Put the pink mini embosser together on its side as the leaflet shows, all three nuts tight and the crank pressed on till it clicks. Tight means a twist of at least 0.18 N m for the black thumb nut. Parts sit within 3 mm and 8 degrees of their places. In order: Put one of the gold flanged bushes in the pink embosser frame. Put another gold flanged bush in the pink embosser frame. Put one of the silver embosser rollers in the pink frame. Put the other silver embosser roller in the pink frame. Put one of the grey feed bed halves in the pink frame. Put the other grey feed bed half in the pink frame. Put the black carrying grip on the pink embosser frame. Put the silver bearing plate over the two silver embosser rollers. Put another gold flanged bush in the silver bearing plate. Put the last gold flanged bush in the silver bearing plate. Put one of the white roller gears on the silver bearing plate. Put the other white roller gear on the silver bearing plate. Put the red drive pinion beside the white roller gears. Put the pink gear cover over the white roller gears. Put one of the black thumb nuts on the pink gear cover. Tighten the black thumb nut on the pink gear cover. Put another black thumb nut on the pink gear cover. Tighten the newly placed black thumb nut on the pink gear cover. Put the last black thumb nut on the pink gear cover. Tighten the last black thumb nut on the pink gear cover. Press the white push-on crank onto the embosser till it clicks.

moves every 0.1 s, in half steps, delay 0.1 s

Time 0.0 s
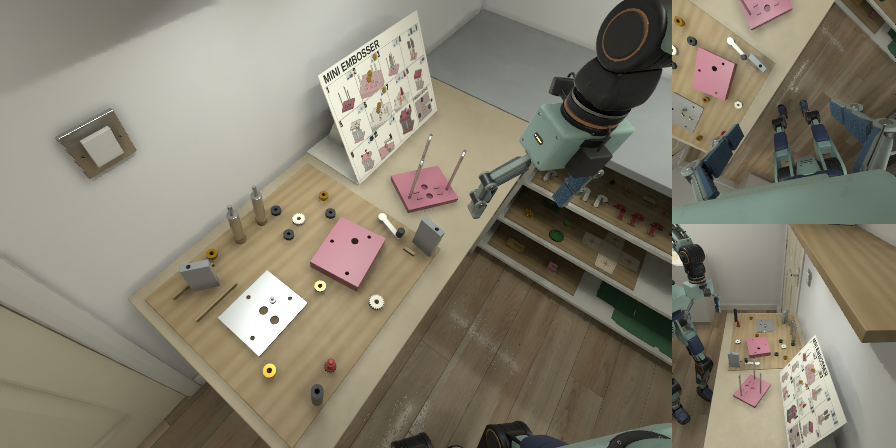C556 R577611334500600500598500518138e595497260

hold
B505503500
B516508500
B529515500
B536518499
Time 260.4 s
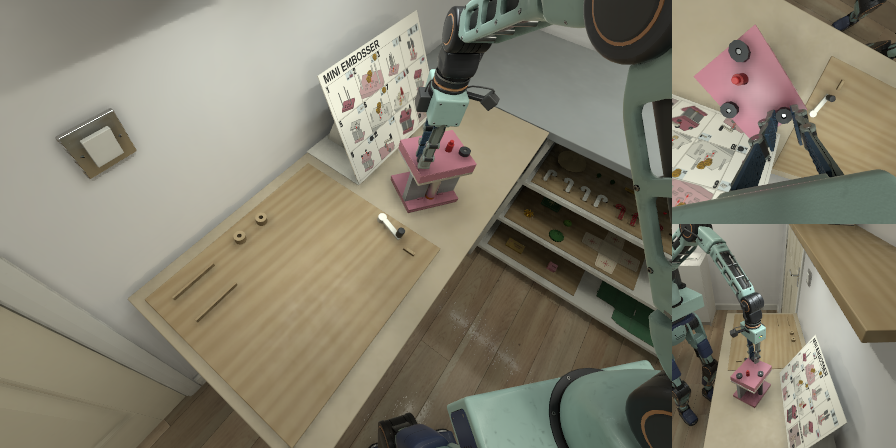C556 R556642392499600501489501401025e562525318

R504500498500600500510
R504500498500562500508
hold
hold
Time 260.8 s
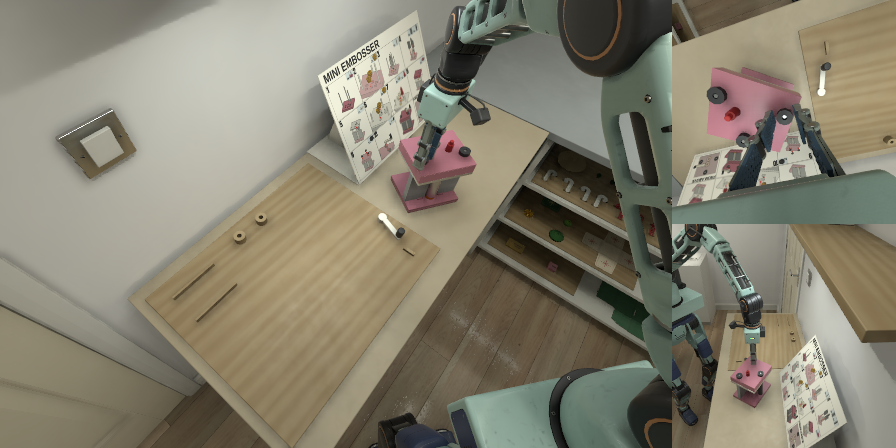C556 R556642392499600501435500424033e556527316

hold
hold
hold
R500500500498454499500
R500500500499408497500
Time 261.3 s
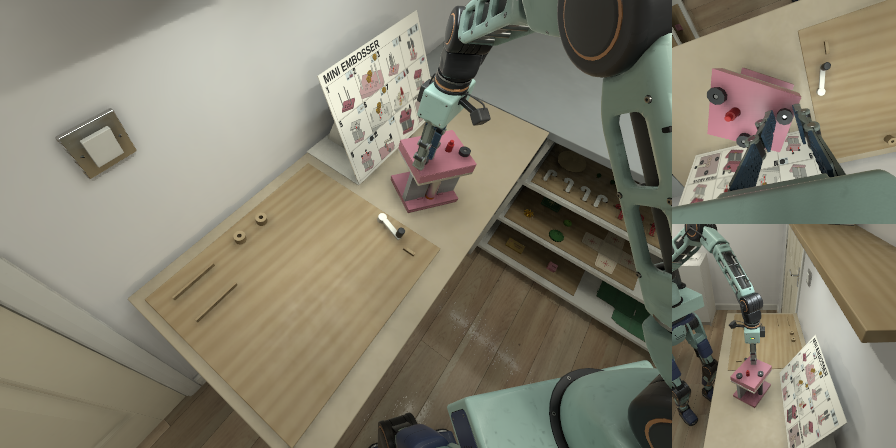C556 R556642392499600501436500423033e556527316

R500500500500392500500
R500500500500390500500
R500500500500390500500
R500500500500390500500
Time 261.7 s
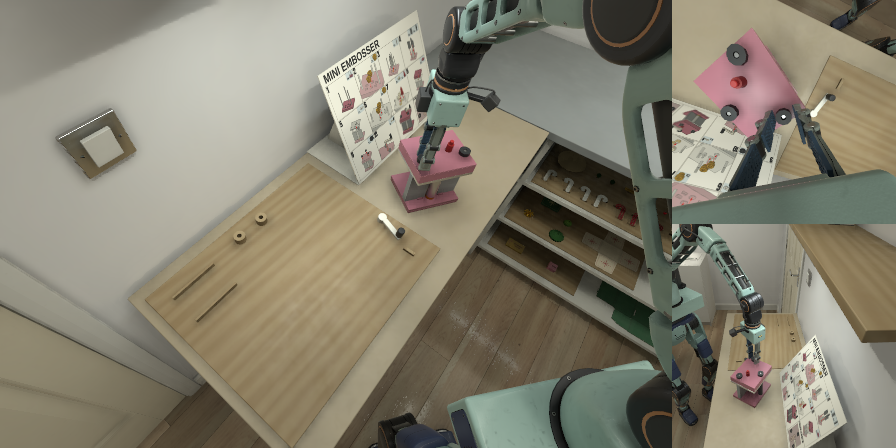C556 R556642392500600501506501400033e562525318

R499498502500390500500
R500500500500390500500
R500500500500390500500
R500500500500390500500
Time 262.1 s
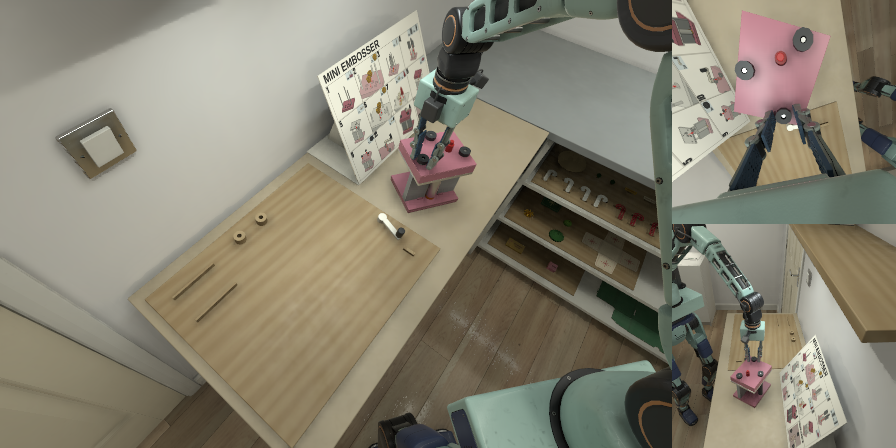C556 R556642392500600501578501438033e569524319

R498500499500390500500
R498500499498390499500
R500500500498388499500e540504512
R500500500500390500500
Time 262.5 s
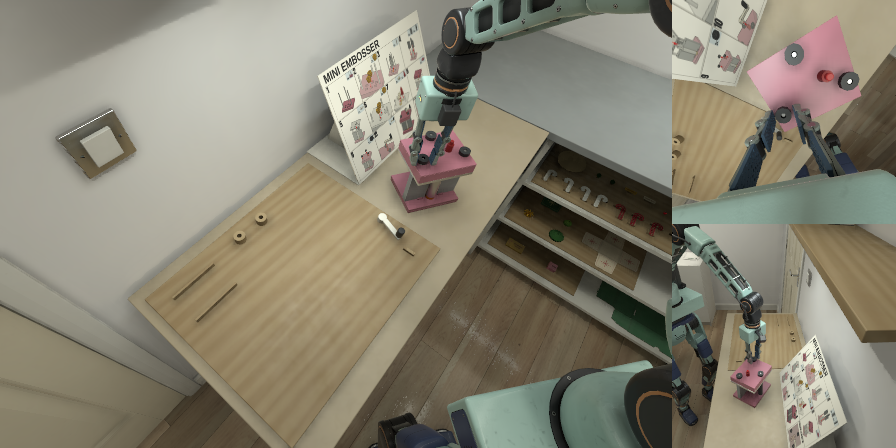C556 R556642392500600501599500517033e576524321

R502500501500390500500
R500500500500390500500
R499500502500390500500
R500500500500390500500
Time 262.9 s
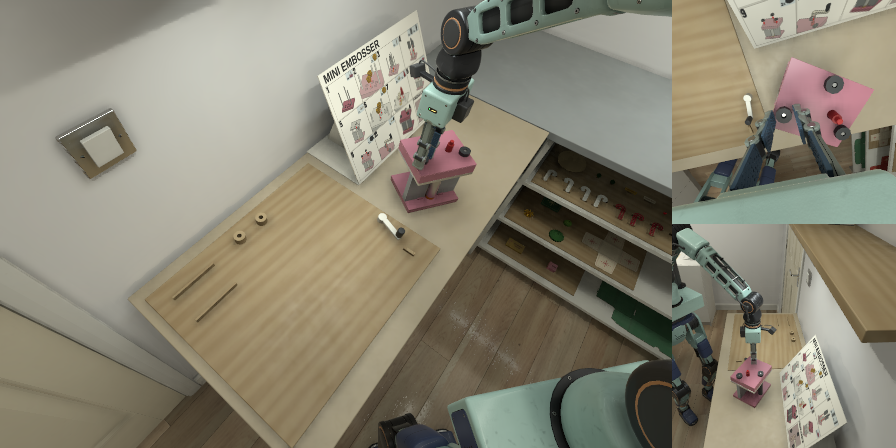C556 R556642392500600501554499584033e584525323

R498500499500390500500
R498500499500392500500
R500500500500388500500
R500500500500390500500
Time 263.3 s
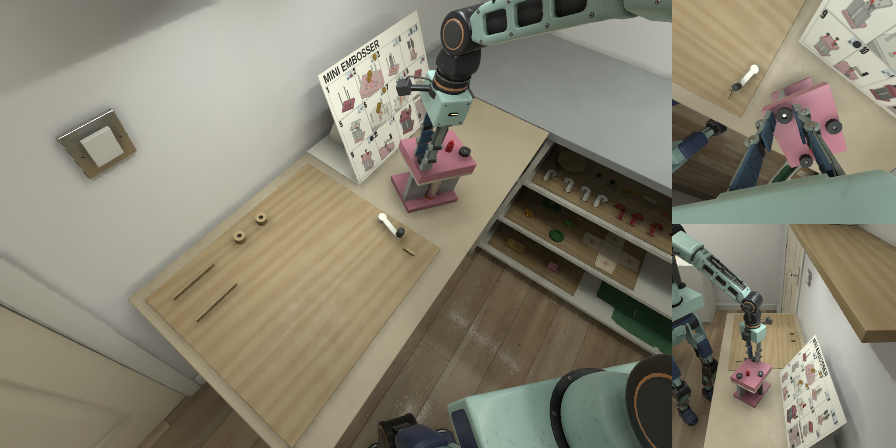C556 R556642392500600501474499597033e591527325

R500500500500390500500
R500500500500398500500
R500500500500436500500
R500500500502478501500
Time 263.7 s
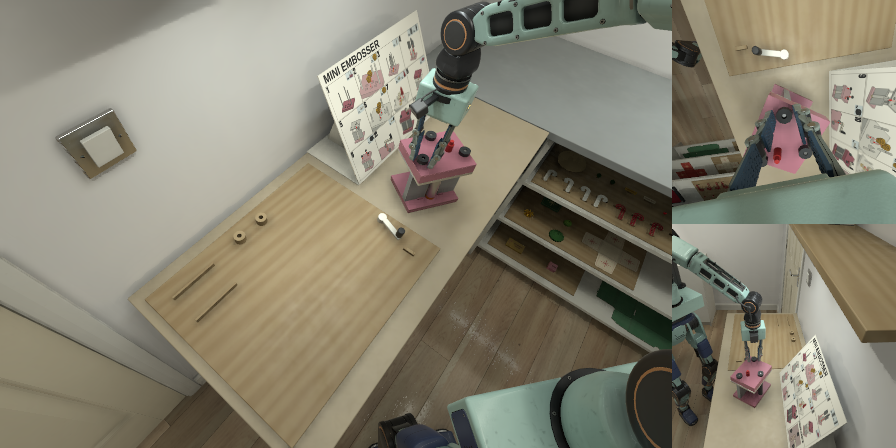C556 R556642392500600500412500547033e598530327

hold
R500500500500500500467
hold
hold
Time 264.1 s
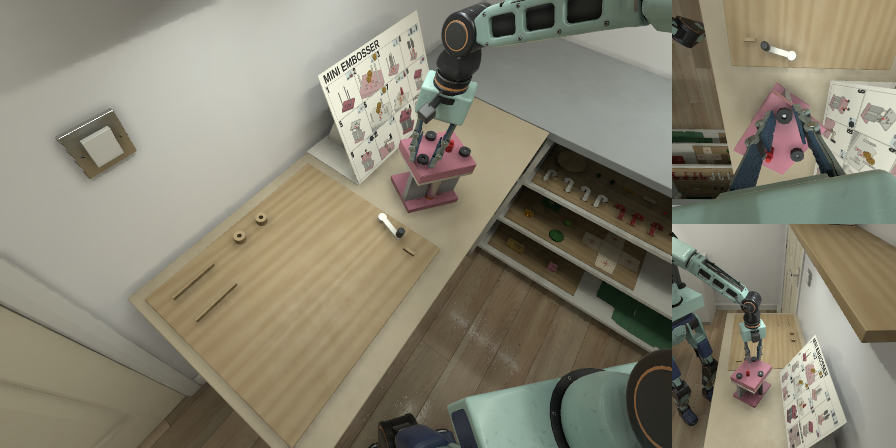C556 R556642392500600501407499538033e599530327

hold
hold
hold
hold
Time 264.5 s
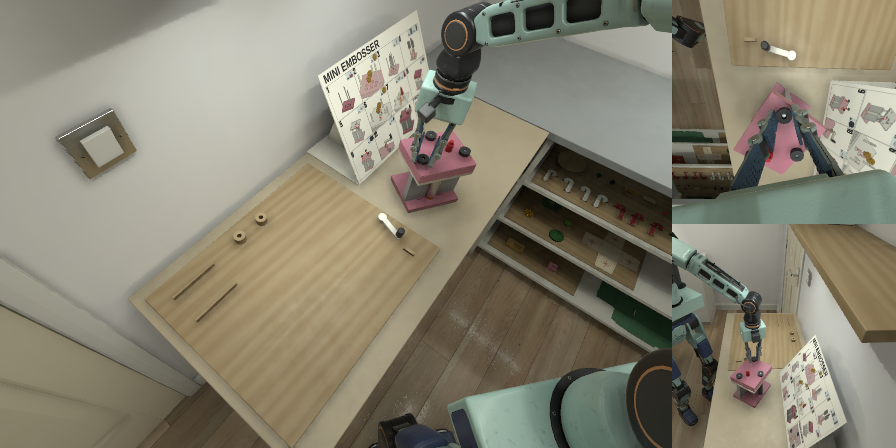C556 R556642392500600501407499538026e599530327

hold
R500500500500546500500
R500500500500594500500
R500502500500610500500
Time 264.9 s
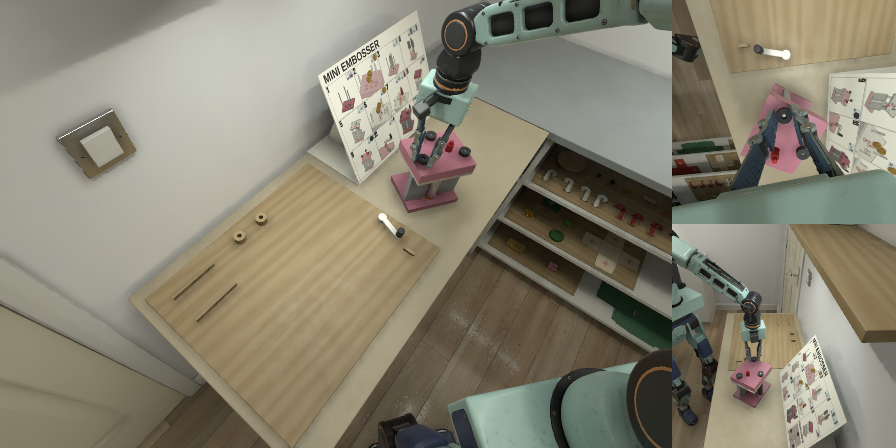C556 R556642392500600501419499559026e598530327

R500502500500610500500
R500502500499610502500
R501502498499610502500
R501502498500610500500
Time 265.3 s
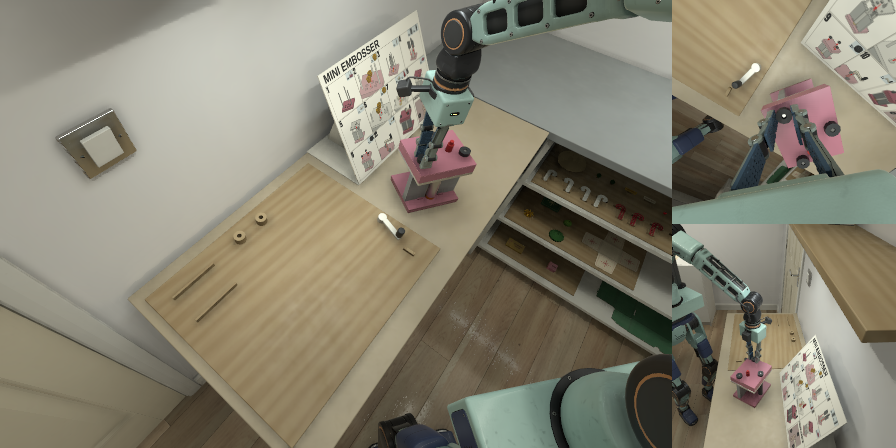C556 R556642392499600501490499599026e590527325

R501502498498608499500
R501502498498610499500
R501502498498610499500
R501502498499610502500
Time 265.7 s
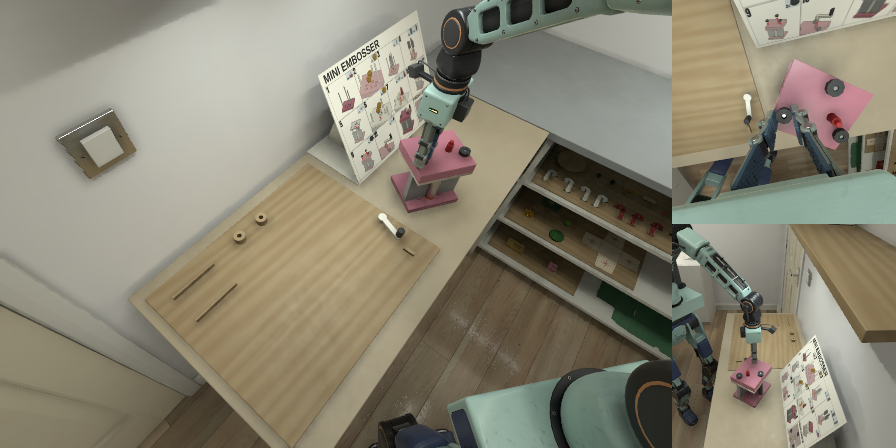C556 R556642392500600501566499575026e583525323

R501502498499610502500e476498493
R501502498497610501500
R501502498497610501500
R501502498499612502500
